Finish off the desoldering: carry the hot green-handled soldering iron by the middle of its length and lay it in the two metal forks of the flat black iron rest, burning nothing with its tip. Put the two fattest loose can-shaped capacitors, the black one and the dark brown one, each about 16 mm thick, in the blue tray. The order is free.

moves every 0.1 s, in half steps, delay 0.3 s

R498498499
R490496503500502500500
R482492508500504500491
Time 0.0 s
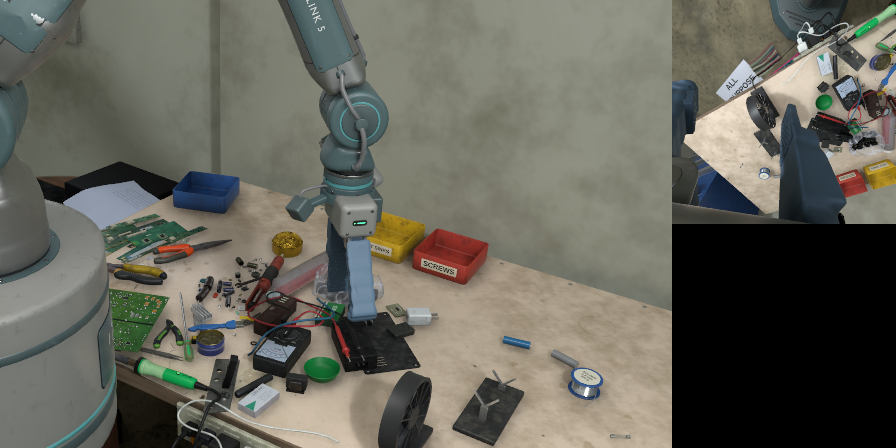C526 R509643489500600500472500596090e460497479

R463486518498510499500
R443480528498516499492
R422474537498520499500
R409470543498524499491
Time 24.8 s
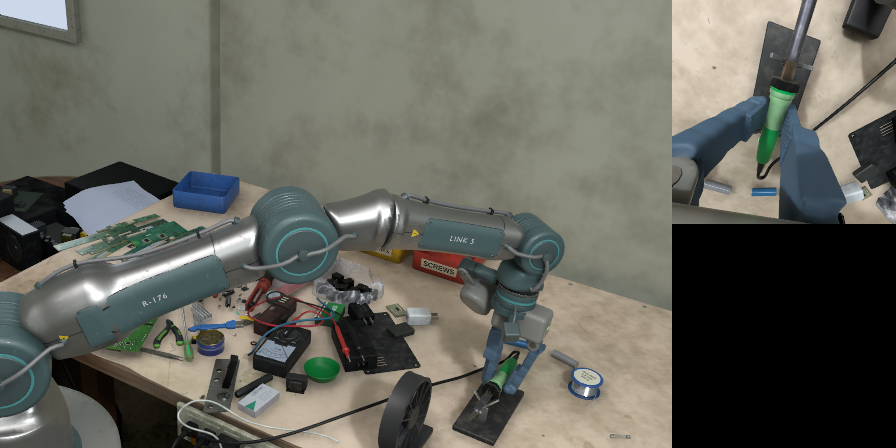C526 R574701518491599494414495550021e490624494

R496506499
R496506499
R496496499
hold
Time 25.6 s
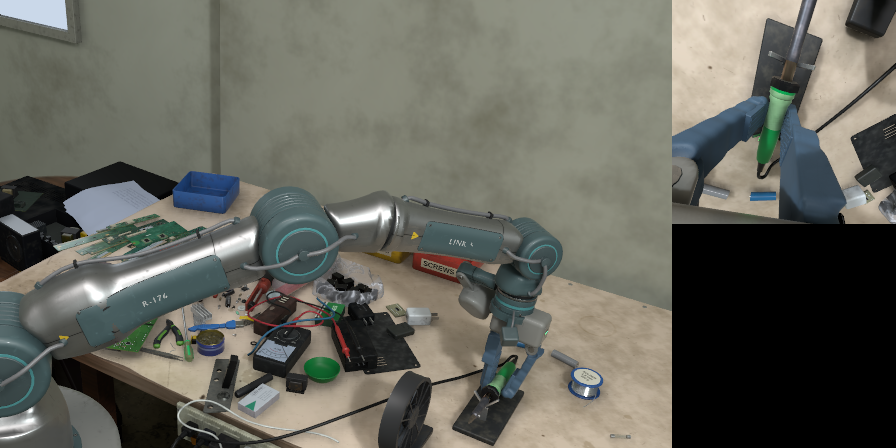C526 R574703518491599494414495550021e490624494

R498498499500500500511
hold
R496498499
hold
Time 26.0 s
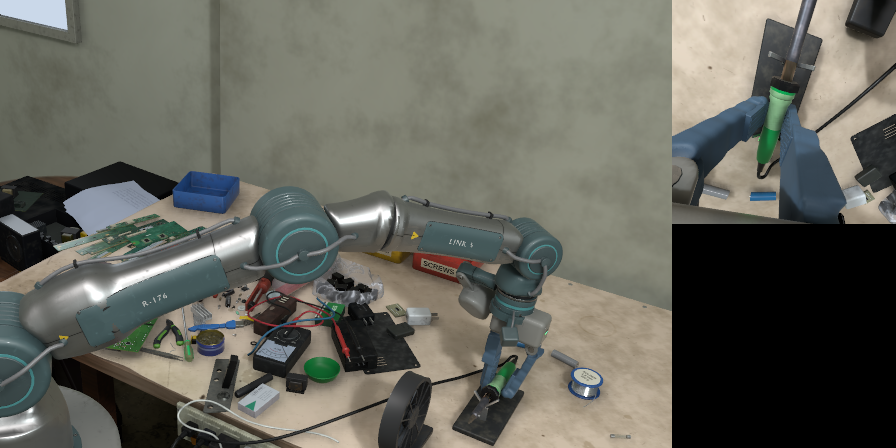C526 R574703518491599494414495550021e490624494

hold
hold
R496486500
R494472504
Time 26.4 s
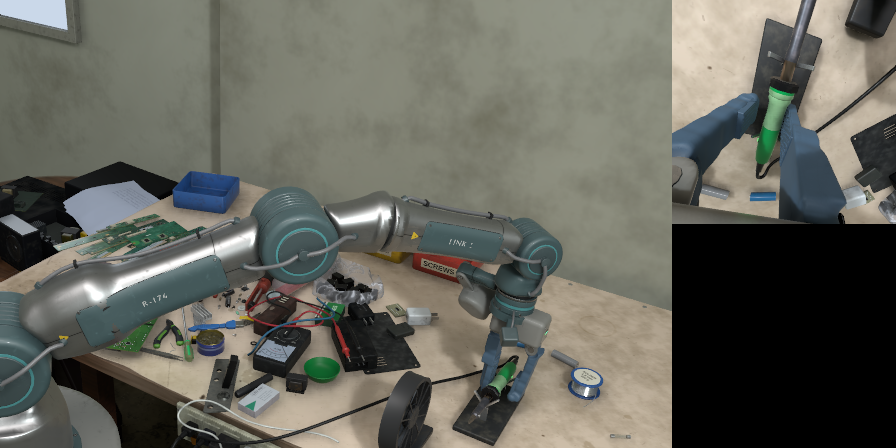C526 R574703518491599494414495550032e490624494

R493446508
R488430510501498498500
R462426522
R432436534501496498500
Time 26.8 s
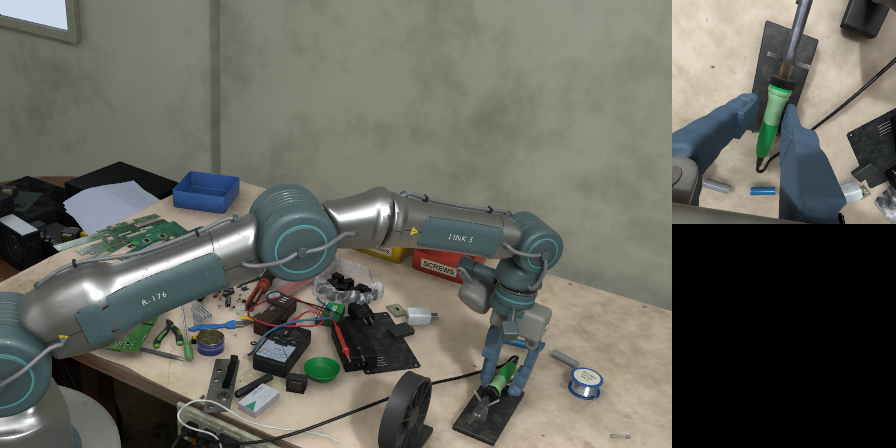C526 R574699519491599494414495550032e490623494

R409454543501494498500
R401468546503494499500
R399478547503494499500
R399482547503494499500
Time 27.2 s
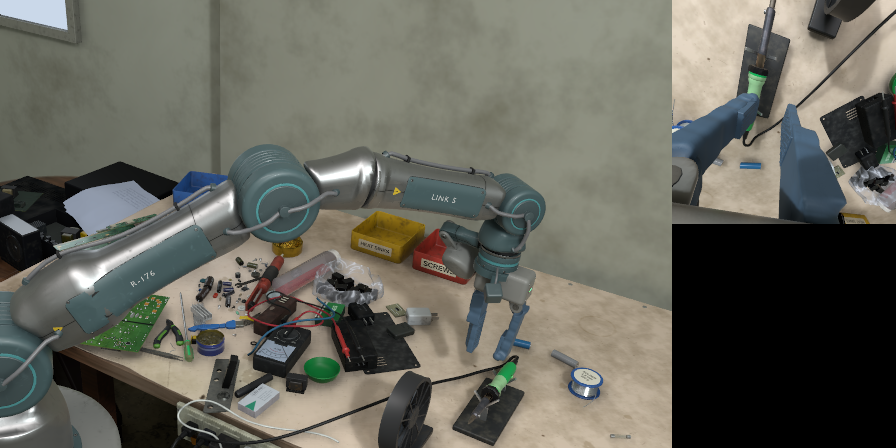C526 R565686524492600494412496548032e483609496

R397486547501494498500
R397490547501494498503
R397494547502494501500
R397496547502494501504
